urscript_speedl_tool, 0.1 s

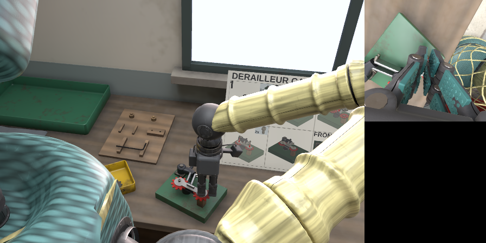R 61 802 719, 0 100 0, -11 0 -99, 6. Camera 897, -1 62 78, 100 1 0

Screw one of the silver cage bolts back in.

speedl(in_tool([-0.004, 0.025, 0.000, 0.00, 0.04, 1.85]), a=5)
rq_move(255)
